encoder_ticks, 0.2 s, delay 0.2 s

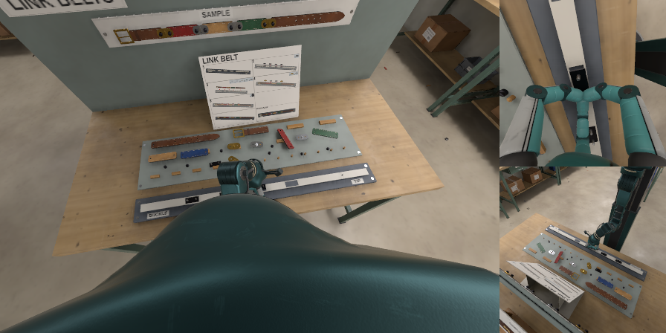R joints -1 -5 132 -31 -97 -155, 348 -68 30, -9 -12 -99, -77 63 -1, 0, tips 0 -8 136, 8 5 136, -7 4 136. Torso joints 695. Base. Head -8 62. Camera 93 -9 713, 46 -7 -89, -15 -99 0
2034,1989,3549,1697,948,289,0,0,-8,136,8,5,136,-7,4,136,695,0,0,2048,1953,2758

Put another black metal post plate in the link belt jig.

2052,1981,3533,1718,969,293,0,0,-3,132,-1,-1,128,2,-1,129,695,0,0,2048,1953,2758
